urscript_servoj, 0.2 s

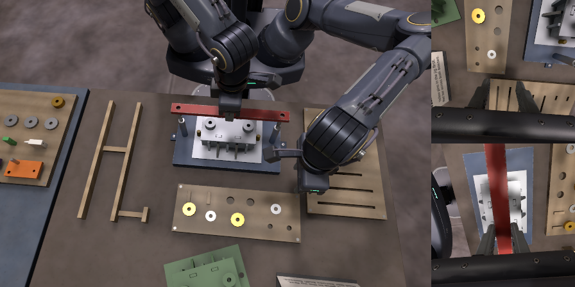R joints -35 29 3 96 -19 69 -43, 396 2 169, 0 0 -100, 100 0 0, 26. L joints 21 53 67 70 -63 97 -51, 555 169 170, 0 0 -100, -100 0 0, 44. Torso joints 484. Base. Camera 765 11 801, -40 -5 -91, -10 100 -2
servoj([-0.6180, 0.5138, 0.0550, 1.6700, -0.3249, 1.1978, -0.7468]) # right
rq_move(195) # right
servoj([0.3725, 0.9259, 1.1698, 1.2267, -1.1019, 1.6981, -0.8885]) # left
rq_move(154) # left
set_torso([0.484])
set_base([0.000, 0.000, 0.0000])

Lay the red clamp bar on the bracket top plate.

servoj([-0.6161, 0.5188, 0.0542, 1.6762, -0.3269, 1.1864, -0.7454]) # right
rq_move(255) # right
set_base([0.000, 0.000, 0.0002])
